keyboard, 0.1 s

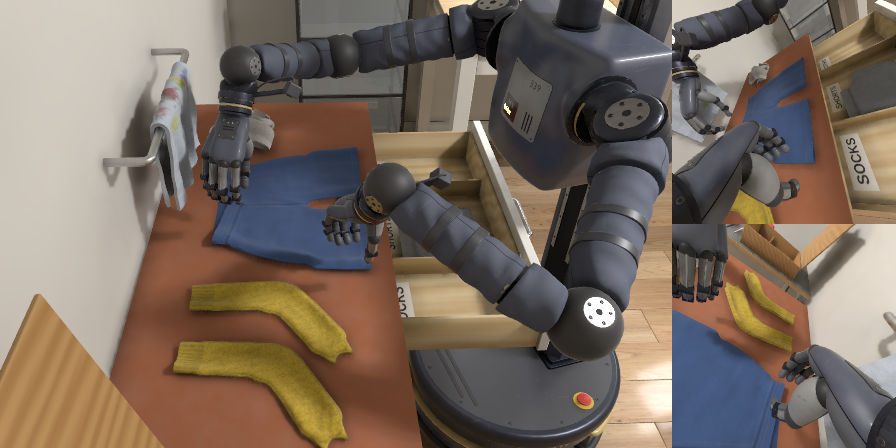R -176 699 956, 1 100 0, -22 1 -97, 34, tips 16 25 123, 21 72 125, 4 75 125, -12 78 122, -27 80 109. L 44 723 825, 0 100 0, 44 0 -90, 41, tips 15 -19 124, 21 -75 125, 4 -75 125, -13 -76 122, -27 -78 109. Base. Camera 1550, 0 63 77, 100 0 0

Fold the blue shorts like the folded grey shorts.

R> a5 f6 s5 q1 z12 L> a1 f5 w6 e2
